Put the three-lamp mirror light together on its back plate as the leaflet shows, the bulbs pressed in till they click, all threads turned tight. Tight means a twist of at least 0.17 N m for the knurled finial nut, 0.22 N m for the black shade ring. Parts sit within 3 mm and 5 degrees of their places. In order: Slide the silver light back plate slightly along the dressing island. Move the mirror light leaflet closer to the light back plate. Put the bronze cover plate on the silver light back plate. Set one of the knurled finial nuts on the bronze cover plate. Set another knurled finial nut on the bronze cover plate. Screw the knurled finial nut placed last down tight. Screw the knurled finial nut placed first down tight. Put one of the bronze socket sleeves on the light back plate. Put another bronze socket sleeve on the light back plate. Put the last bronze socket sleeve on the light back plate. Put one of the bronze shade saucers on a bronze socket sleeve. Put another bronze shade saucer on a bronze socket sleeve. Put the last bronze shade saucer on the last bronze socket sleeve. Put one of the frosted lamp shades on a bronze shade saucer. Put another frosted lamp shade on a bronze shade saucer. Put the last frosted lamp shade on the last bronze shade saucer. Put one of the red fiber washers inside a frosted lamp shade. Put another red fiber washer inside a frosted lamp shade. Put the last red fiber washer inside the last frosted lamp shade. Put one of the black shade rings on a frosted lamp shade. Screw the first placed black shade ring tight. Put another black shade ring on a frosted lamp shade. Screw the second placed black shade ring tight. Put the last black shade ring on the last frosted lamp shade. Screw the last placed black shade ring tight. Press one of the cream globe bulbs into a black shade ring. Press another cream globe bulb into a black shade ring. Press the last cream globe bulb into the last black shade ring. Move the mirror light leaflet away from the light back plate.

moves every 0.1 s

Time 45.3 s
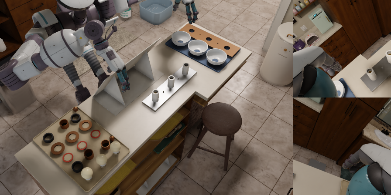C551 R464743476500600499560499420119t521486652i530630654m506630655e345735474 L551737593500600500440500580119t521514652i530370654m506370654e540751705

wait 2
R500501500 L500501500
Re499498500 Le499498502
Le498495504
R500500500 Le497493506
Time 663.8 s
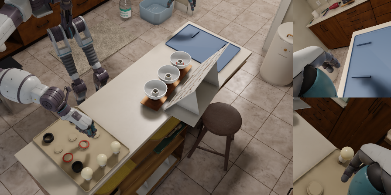C551 R428791434502600499589497454028t521523653i522590654m509554591e297726489 L555767657500600500401500515119t522522648i530362649m506362650e483718768

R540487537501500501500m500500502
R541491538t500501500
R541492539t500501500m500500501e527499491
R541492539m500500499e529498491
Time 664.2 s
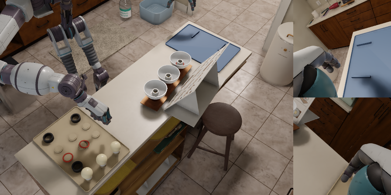C551 R445787449501600499589499454027t521524653i522590654m509554592e307725485 L555767657500600500401500515119t522522648i530362649m506362650e483718768

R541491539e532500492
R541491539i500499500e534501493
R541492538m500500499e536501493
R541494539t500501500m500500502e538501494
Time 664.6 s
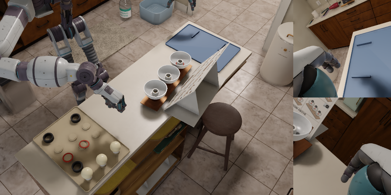C551 R462783465501600500589499454027t522524653i522589654m509554591e320725482 L555767657500600500401500515119t522522648i530362649m506362650e483718768

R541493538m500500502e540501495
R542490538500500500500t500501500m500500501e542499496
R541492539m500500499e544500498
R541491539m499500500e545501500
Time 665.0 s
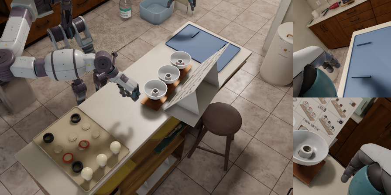C551 R479780481501600500589499454026t522525653i522589654m509554592e337725480 L555767657500600500401500515119t522522648i530362649m506362650e483718768

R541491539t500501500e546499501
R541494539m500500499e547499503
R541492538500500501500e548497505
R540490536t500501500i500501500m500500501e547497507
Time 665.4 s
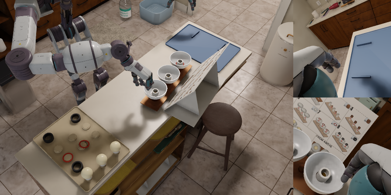C551 R496776496500600500589500454025t522526653i522589654m509554591e357725481 L555767657500600500401500515119t522522648i530362649m506362650e483718768

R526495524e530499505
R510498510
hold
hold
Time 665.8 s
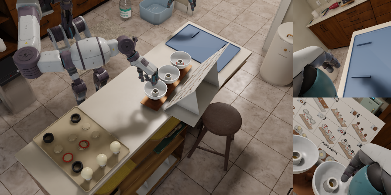C551 R501775501500600500589500454025t522526653i522590655m508554593e365724483 L555767657500600500401500515119t522522648i530362649m506362650e483718768

hold
hold
R493502493500504500500
R484503484500509500500
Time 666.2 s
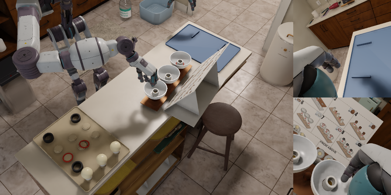C551 R499776499500600500587500451025t522526653i522590655m508554593e364725482 L555767657500600500401500515119t522522648i530362649m506362650e483718768

R472505473500514500500
R466505468500517500500e473500496
R463507464500520501500e471499496
R464506464500520501500e472500497
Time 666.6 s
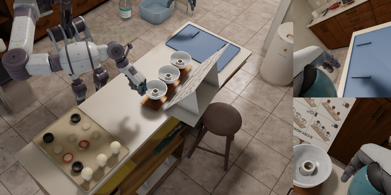C551 R485778486500600500572500430025t522526653i522590655m508554593e353725481 L554767657500600500401500515119t522522648i530362649m506362650e483718768

R464507465500520501500e473502498
R464507465499520501500e474501499
R463507464499520501500e476501499
R463507464500520501500e477501500
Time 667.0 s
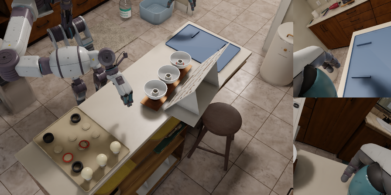C551 R470781471500600500549500413025t522526653i522590655m508554593e342726481 L555767657500600500401500515119t522522648i530362649m506362650e483718768

R463507464500520501500e478502500
R465505464499520500500e480500501
R464508464499520501500e481502501
R464506464499520501500e482501501
